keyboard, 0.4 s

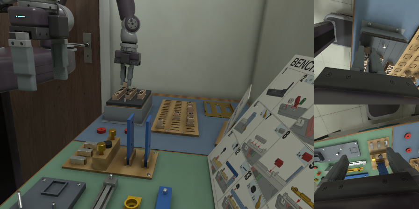R -210 93 427, 0 100 0, 14 0 99, 94. L -116 194 887, -6 100 -7, 99 5 -14, 16. Base. Camera 292, 2 30 95, 100 -5 0

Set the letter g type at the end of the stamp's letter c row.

L> f3 s2 x16
